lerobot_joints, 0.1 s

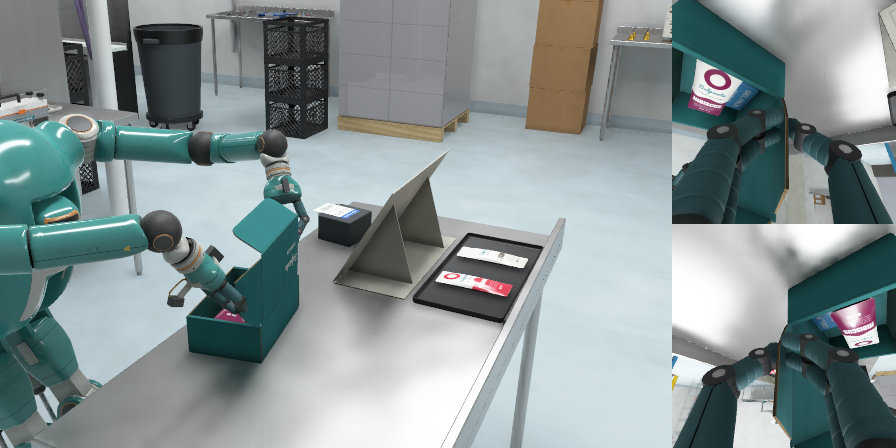R joints 91 70 -65 82 105 -56 -117, 653 -214 156, 38 47 -79, -82 58 -5, 0, tips 0 -10 145, 12 5 146, -12 7 146. L joints 85 51 -44 77 86 -70 -107, 664 118 159, 34 -50 -80, 83 56 0, 0, tips 0 7 145, 12 -7 146, -12 -8 147. Torso joints 438. Base. Camera 1084 -1325 797, -20 91 -37, 98 22 1
{"right_j1.pos": 91.1, "right_j2.pos": 69.7, "right_j3.pos": -65.3, "right_j4.pos": 81.9, "right_j5.pos": 105.4, "right_j6.pos": -55.5, "right_j7.pos": -117.0, "right_grip.pos": 0, "right_thumb_x.pos": 0.0, "right_thumb_y.pos": -9.6, "right_thumb_z.pos": 144.7, "right_index_x.pos": 11.5, "right_index_y.pos": 4.9, "right_index_z.pos": 145.5, "right_middle_x.pos": -11.5, "right_middle_y.pos": 6.8, "right_middle_z.pos": 146.2, "left_j1.pos": 84.7, "left_j2.pos": 51.0, "left_j3.pos": -43.7, "left_j4.pos": 76.9, "left_j5.pos": 86.0, "left_j6.pos": -70.0, "left_j7.pos": -107.5, "left_grip.pos": 0, "left_thumb_x.pos": 0.0, "left_thumb_y.pos": 7.3, "left_thumb_z.pos": 145.2, "left_index_x.pos": 11.5, "left_index_y.pos": -7.0, "left_index_z.pos": 145.9, "left_middle_x.pos": -11.5, "left_middle_y.pos": -8.4, "left_middle_z.pos": 146.7, "t1.pos": 438.5, "forward.pos": 0.0, "left.pos": 0.0, "turn_left.pos": 0.0}

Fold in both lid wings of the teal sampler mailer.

{"right_j1.pos": 92.1, "right_j2.pos": 71.3, "right_j3.pos": -67.1, "right_j4.pos": 87.3, "right_j5.pos": 101.2, "right_j6.pos": -53.5, "right_j7.pos": -101.5, "right_grip.pos": 0, "right_thumb_x.pos": 0.0, "right_thumb_y.pos": 4.2, "right_thumb_z.pos": 138.2, "right_index_x.pos": 11.5, "right_index_y.pos": -4.0, "right_index_z.pos": 141.4, "right_middle_x.pos": -11.5, "right_middle_y.pos": -4.8, "right_middle_z.pos": 140.7, "left_j1.pos": 83.9, "left_j2.pos": 51.9, "left_j3.pos": -44.1, "left_j4.pos": 82.3, "left_j5.pos": 82.4, "left_j6.pos": -68.9, "left_j7.pos": -92.4, "left_grip.pos": 0, "left_thumb_x.pos": 0.0, "left_thumb_y.pos": -8.5, "left_thumb_z.pos": 137.6, "left_index_x.pos": 11.5, "left_index_y.pos": 2.2, "left_index_z.pos": 141.7, "left_middle_x.pos": -11.5, "left_middle_y.pos": 4.8, "left_middle_z.pos": 140.6, "t1.pos": 438.5, "forward.pos": 0.1, "left.pos": 0.0, "turn_left.pos": 0.0}
